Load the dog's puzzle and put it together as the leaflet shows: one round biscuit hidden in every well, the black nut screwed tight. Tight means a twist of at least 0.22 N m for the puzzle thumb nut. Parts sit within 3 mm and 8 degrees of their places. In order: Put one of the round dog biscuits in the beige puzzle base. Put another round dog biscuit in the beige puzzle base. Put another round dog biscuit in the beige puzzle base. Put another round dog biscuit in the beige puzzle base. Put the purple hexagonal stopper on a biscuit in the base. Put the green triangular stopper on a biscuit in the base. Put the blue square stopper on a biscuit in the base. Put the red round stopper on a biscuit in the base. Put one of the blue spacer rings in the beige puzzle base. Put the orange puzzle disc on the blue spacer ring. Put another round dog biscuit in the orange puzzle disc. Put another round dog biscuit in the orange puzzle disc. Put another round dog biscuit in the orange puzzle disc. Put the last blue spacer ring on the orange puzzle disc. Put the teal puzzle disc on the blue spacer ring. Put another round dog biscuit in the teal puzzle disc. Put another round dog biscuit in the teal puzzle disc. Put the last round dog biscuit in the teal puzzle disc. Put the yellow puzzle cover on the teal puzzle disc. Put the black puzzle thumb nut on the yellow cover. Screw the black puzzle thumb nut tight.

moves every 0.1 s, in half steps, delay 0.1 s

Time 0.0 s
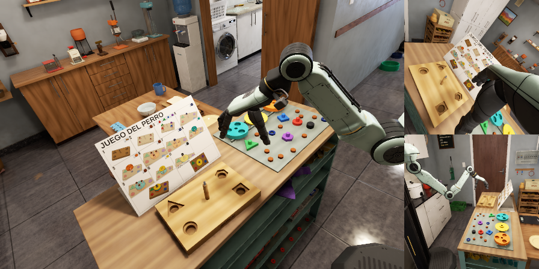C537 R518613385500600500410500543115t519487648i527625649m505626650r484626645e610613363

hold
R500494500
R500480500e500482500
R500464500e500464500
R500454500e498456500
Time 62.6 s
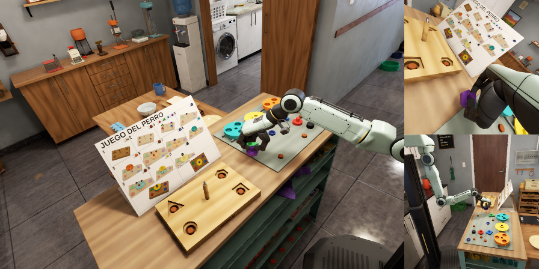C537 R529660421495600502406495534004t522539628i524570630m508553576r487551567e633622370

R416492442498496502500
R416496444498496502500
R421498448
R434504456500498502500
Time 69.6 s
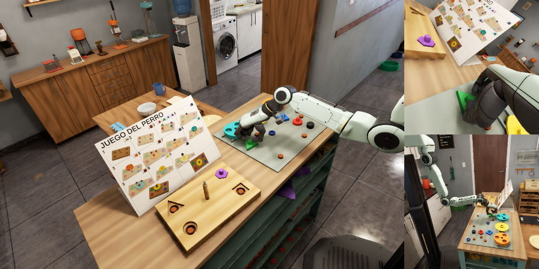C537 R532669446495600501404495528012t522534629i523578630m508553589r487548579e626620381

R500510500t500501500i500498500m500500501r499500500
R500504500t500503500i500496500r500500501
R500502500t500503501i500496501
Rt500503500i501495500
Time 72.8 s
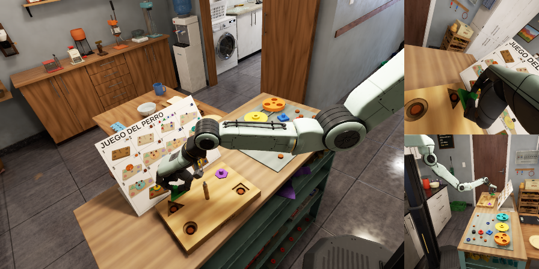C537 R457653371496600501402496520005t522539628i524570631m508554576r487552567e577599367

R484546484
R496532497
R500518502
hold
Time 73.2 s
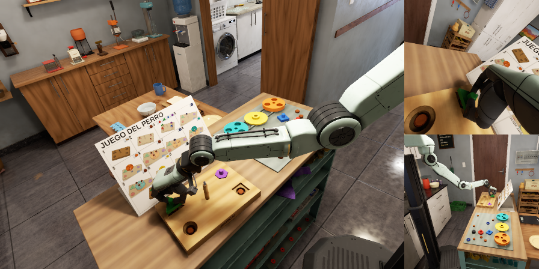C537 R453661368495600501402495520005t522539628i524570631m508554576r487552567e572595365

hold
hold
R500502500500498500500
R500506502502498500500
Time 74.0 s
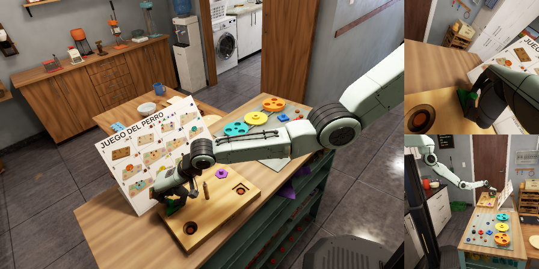C537 R453664368494600503402494519005t522539628i524570631m508554576r487552567e571594365

R500510500i501493496
R500510500
R500510500t501504499i501495498
Rt500501500i500499500
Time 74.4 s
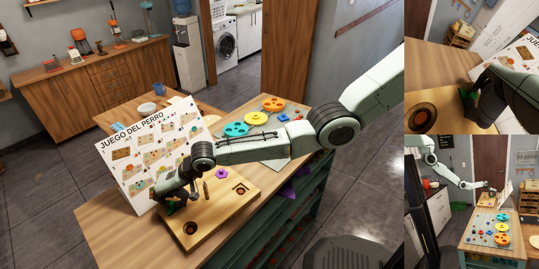C537 R453666368494600503402494519004t522539628i524570630m508554576r487552567e571594365

Rt500499500i500501500
Ri500501500
Ri500501500
Rt500499500i500501500
Rt500496500i499504500
Rt500492502i499508499m500499505r500498505
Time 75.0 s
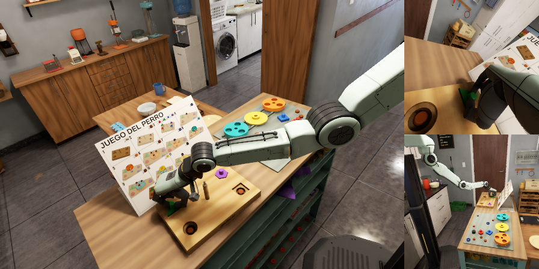C537 R453667368494600503402494519007t522537629i524572631m508554576r487552567e571594365

Rt500496500i499506499m500500507r500498506
Rt500500499i500503500m500500507r500499506
Rt500503499m500500507r500499506
Rm500499506r500499506
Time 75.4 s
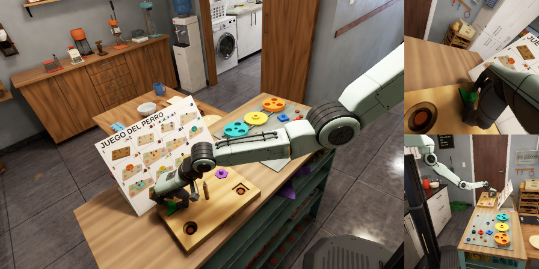C537 R453667368494600503402494519016t522532629i523579630m508554583r487550573e571594365

Rr500498505
hold
Rm500500501
hold
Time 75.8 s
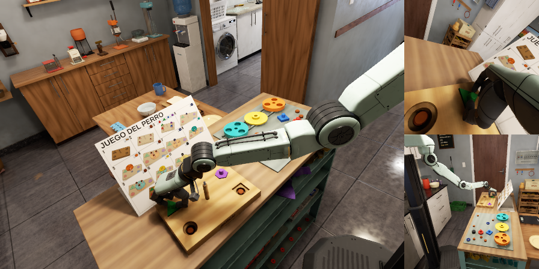C537 R453667368494600503402494519013t522534629i523579631m508553589r487548580e571594365

hold
R502484502
R505464505t500498500i499502500
R514446514t500497500
R527436525500500498500t500498500
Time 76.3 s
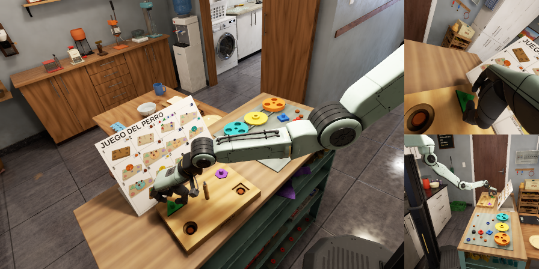C537 R453661369494600503402493519015t522533629i523581631m508553589r487548580e572595365

R544438541
R555448555
R567460566500502498500
R581472578
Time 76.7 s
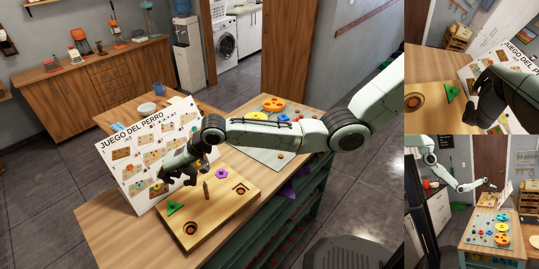C537 R463649378494600503402493519017t522532629i523581631m508553589r487548580e581602368

R592486587
R597496593498502498500
R597504594
R595510593
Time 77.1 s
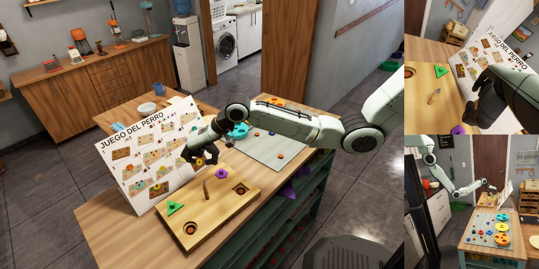C537 R483646397493600502402493521017t522532629i523581631m508553589r487548580e596611374

R594512591500502498500
R594514591
R595514593
R597514593500502498500
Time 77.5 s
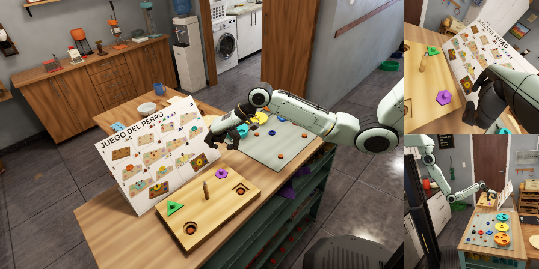C537 R504648417493600502403493521017t522532629i523581631m508553589r487548580e611617378

R597514593
R595514593
R594512591499502496500
R594512591
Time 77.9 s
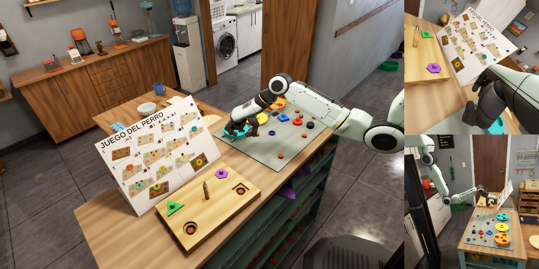C537 R525650436494600502403493522017t522532629i523581631m508553589r487548580e622619380

R595514593500502498500
R595514593
R594512591502502498500
R594512591502504498500
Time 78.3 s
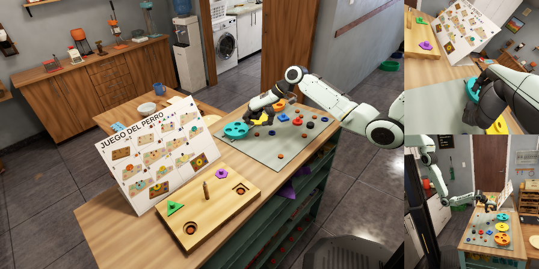C537 R543653454494600501403494523017t522532629i523581631m508553589r487548580e627619384

R594514589
R592512591500502498500
R592512589
R590516587500502498500
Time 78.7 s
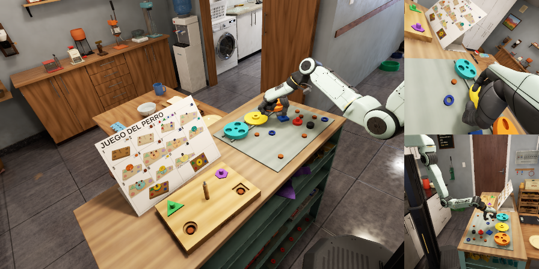C537 R567656476494600501403494525017t522532629i523581631m508553589r487548580e630618392

R581524578
R564530560
R544532541502502498500
R521526522
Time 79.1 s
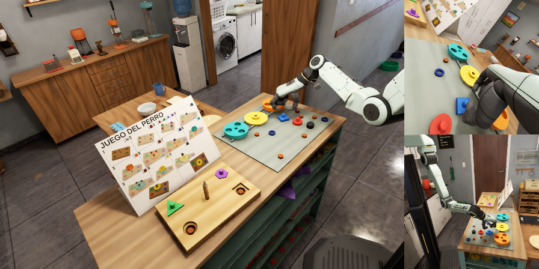C537 R583662491494600501403494526017t522532629i523581631m508553589r487548580e634614403

R507518507
R502508500
hold
hold
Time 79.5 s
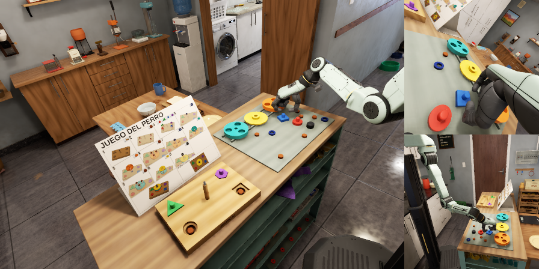C537 R585665493495600501404495526017t522532629i523581631m508553589r487548580e634614405

R489508495t500501500i500499500
R481516490t500502500
R485522492i500497499m500500499r500500499
R496524497i500498500m499500500r500501500
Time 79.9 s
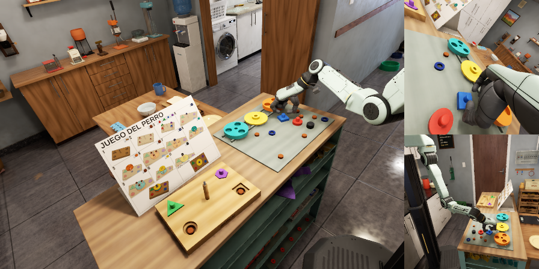C537 R583667492495600501404495526015t522533629i523581631m508553589r487548580e634614404

R500518500t500503500i500496500
R502510500t500503500i500495500m500500501r500500501
R500506500t500503500i501495500
Rt500503500i501495500
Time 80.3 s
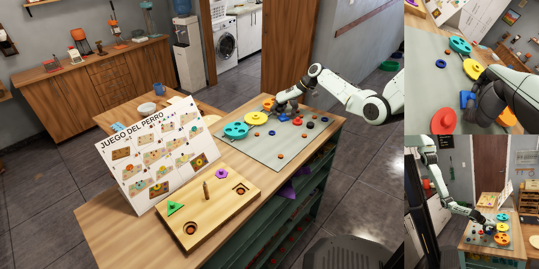C537 R583671492495600501404495526010t522536629i524576631m508553589r487548580e634614404

Ri501495500
R500498500t500503500i500495500
Rt500499499i500499499
Rt500502498i500497498m500500498r500500498
Rt501505497i501495497m500499496r500500496
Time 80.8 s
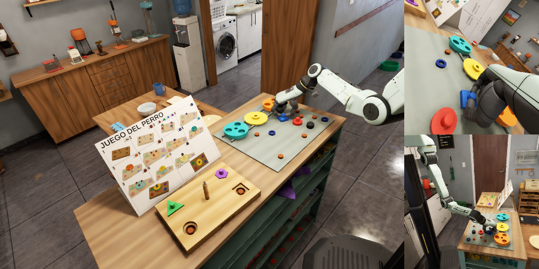C537 R583671492495600501404495526006t522537629i524571631m508553590r487548580e634614404

Rt501506497i501494497
Rt501507498i501493497m500500496r500500496
Rm500500496r500500497
R500498498m500500496r500500497
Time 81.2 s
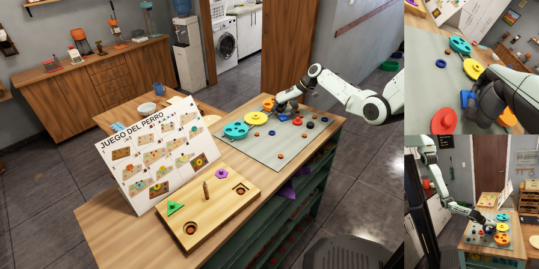C537 R583671492495600501404495526004t522538628i524570630m508552585r487548576e634614404

R498486496m500500496r500501497
R492472487500498500500
R477470465500496500500m500500496r500501497
R462476438500494500500
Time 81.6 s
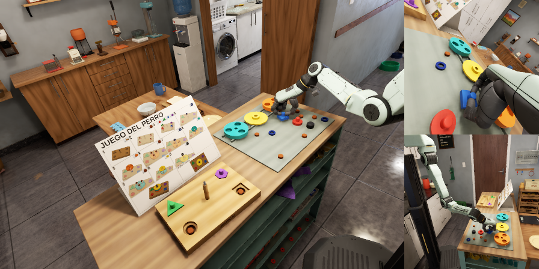C537 R582668490495600501403495526004t522538628i524570630m508552580r487549572e633614403

R449482414500492500500m500501497r500501497
R439490399498490500500
R434494392498488500500
R432496392498488500500m500501499r500501499
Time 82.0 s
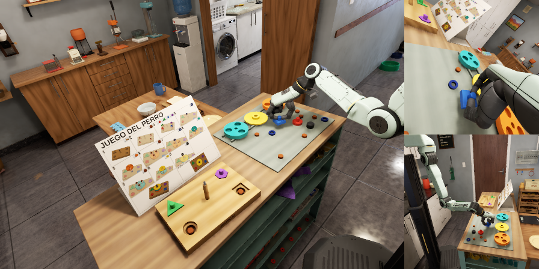C537 R571664473495600501402495520004t522538628i524570630m508553576r487550568e632618391

R434496392498490502500
R434496392498490502500
R434496394500488502500
R432496392498488502500
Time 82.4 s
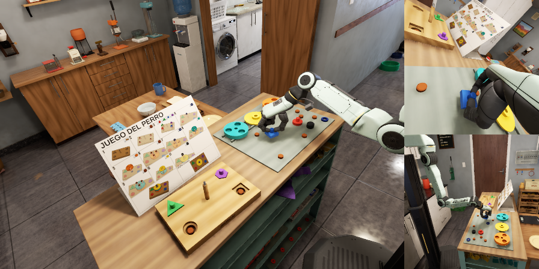C537 R556663449495600501401495512005t522538628i524570630m508554576r487551567e633621378

R434498392498488500500
R434498394498488500500
R432496394498490502500
R434496392498490502500
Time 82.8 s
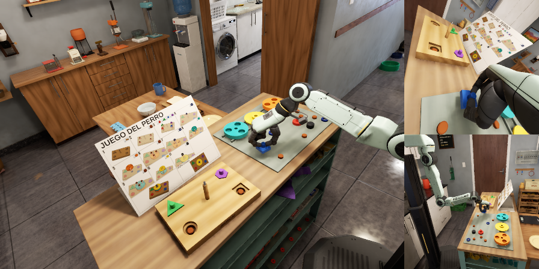C537 R541662426496600501400496503005t522538628i524570630m508554576r487551567e635622371

R434496392498488502500
R432494394498488502500
R432496396498490502500
R437496401498490502500
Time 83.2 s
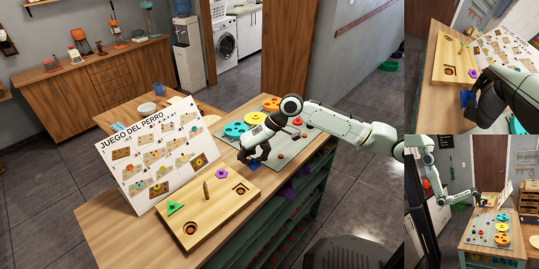C537 R527661402496600500400496495005t522538628i524570630m508554576r487551567e633622369

R447500416498490502500
R457502435498494502500
R474506457498496502500
R485508478
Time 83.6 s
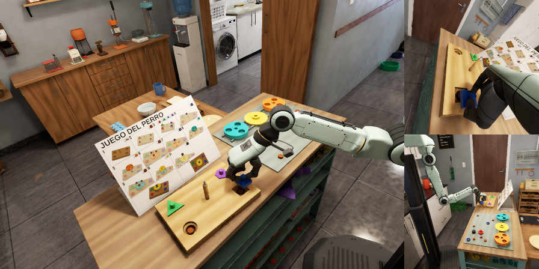C537 R516661385495600500401495489005t522538628i524570630m508554576r487551567e628621368

R493506493
R498502498
hold
hold
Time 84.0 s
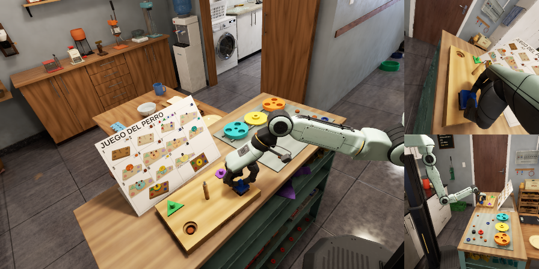C537 R513662380494600499401494488005t522538628i524570630m508554576r487551567e627621368

R500502500
R500506500504502501500
R500510502504504501500
R500510500
R500510500
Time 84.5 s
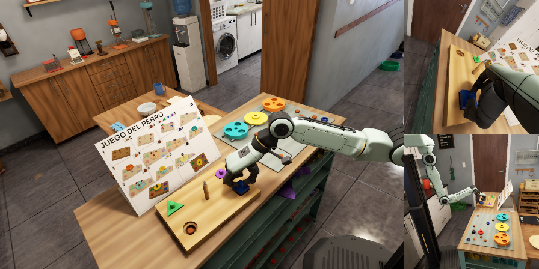C537 R513663381494600501401494489005t522538628i524570630m508554576r487551567e628622367

R500510500
R500510500
R500510500
R500508500t500503499i500497499
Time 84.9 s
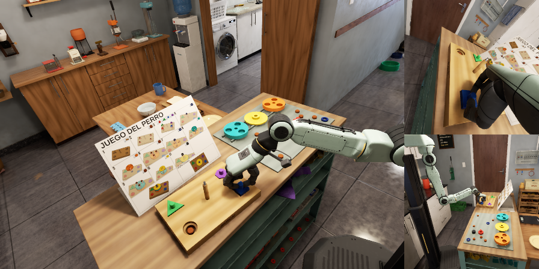C537 R513666381494600501401494490005t522538628i524570630m508554576r487551567e629622367

Rt500501500i500499500
R500502500t500499500i500501500
hold
Rt500499499i500501499
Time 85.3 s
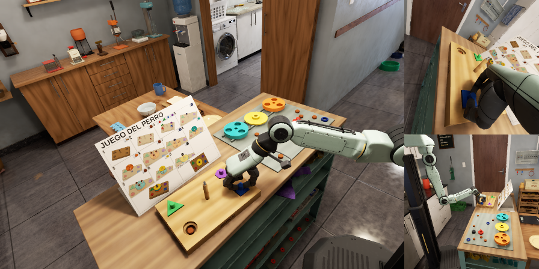C537 R513667381494600501401494490006t522537629i524571631m508554576r487551567e629622367

Rt500498500
Rt500495500i499505499m500500501r500500501
Rt500495500i499507500m500499506r500498506
Rt500498500m500499507r500499506
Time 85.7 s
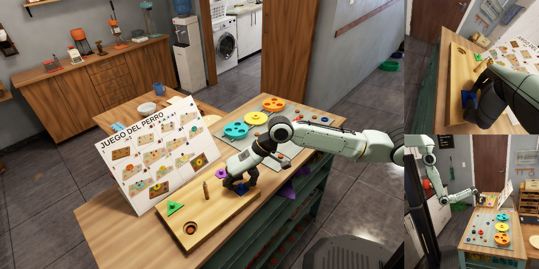C537 R513667381494600501401494490010t522535628i524573630m508554576r487551568e629622367

Rt500501501m500500507r500499507
Rm500500507r500499506
Rt500501500m500499506r500499505
Rm500499504r500499503
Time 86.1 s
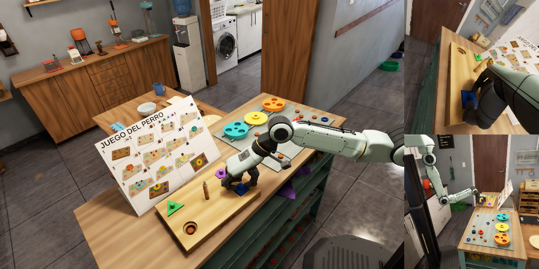C537 R513667381494600501401494490014t522533629i523579630m508553585r487549576e629622367

hold
Rm500500501
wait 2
R502484504
R509466511t500498500i500502500
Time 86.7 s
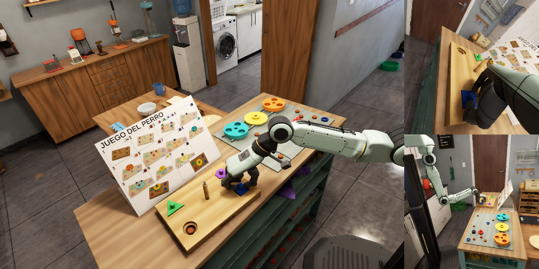C537 R513667381494600501401494490013t522534628i523579630m508552589r487548579e629622367

R524458529
R541458549500502500500
R562468573
R576482591500502498500
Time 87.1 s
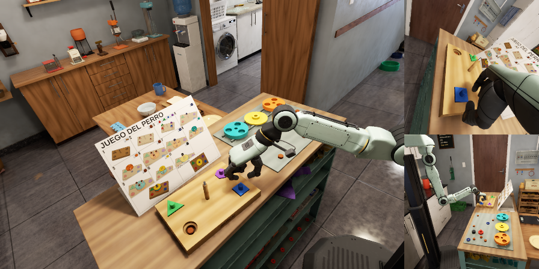C537 R518658387493600501401493490016t522532628i523581630m508552589r487548579e631622368

R583496598500502498500
R583504600500502498500
R583508600500502498500
R581508600
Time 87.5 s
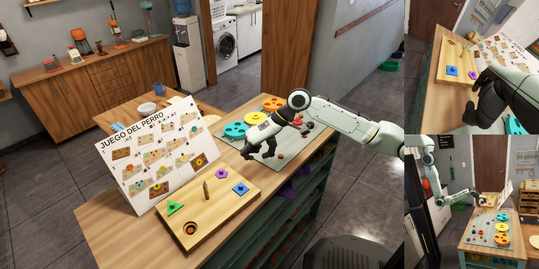C537 R536656407493600501401493492016t522532628i523581630m508552589r487548579e638622367

R581510600499502496500
R583510600499504496500
R584510602
R584510602502502498500
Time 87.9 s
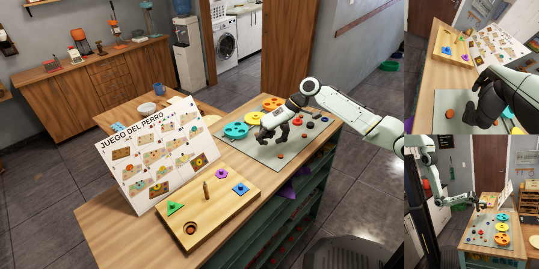C537 R554658429493600500400493494016t522532628i523581630m508552589r487548579e638622369

R583510600
R583510600499502496500
R584508602499504496500
R581508600
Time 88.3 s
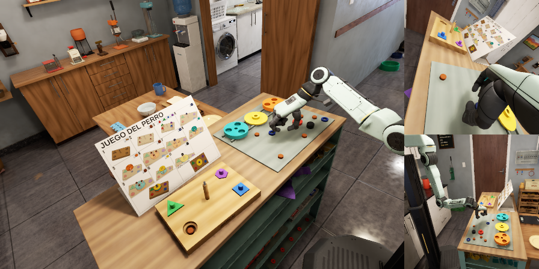C537 R572660450493600500400493495016t522532628i523581630m508552589r487548579e636621378

R581508599
R576508593500502498500
R564510578
R550512560502502498500
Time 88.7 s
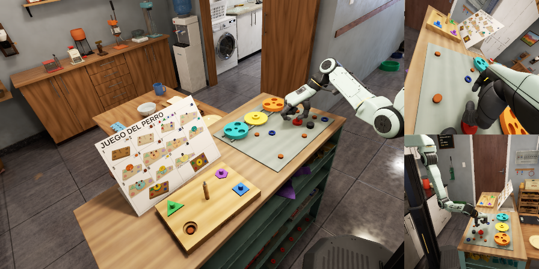C537 R588662469494600499400494496016t522532628i523581630m508552589r487548579e637618394

R533512538
R519510520
R507506509
hold
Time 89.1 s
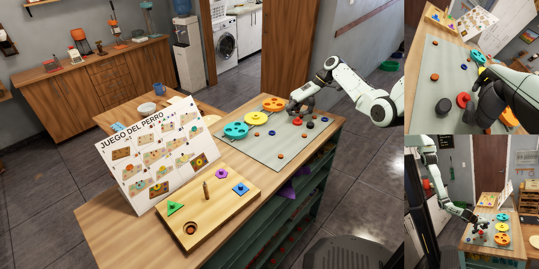C537 R598664481494600500400494497016t522532628i523581630m508552589r487548579e639615401

hold
hold
R491506493t500503500i500497500
R484514488t500502500i500499500
